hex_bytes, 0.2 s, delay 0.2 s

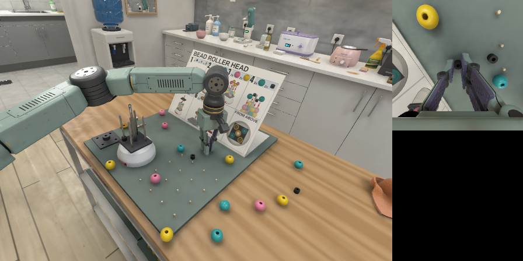R 69 438 532, 0 100 0, -91 0 -42, 13. Base. Camera 470, 3 57 82, 100 -6 0

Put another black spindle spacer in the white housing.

7DD8826FA8047FF933F03800800800
